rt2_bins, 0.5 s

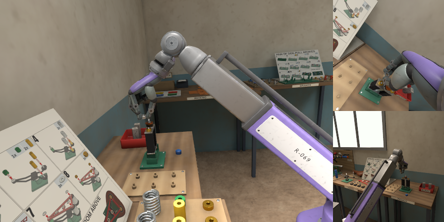R 571 -273 1004, 1 0 -100, 96 -29 1, 10, tips 15 34 122, 24 59 122, 6 60 123, -8 29 65, -17 31 57. Base. Camera 632 365 1181, -20 -94 -26, -97 23 -9

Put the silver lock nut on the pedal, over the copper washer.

0 116 104 124 128 128 128 255 128 128 128 128 128 128 128 128 128 128 128 128 128 128 128 128 128 128
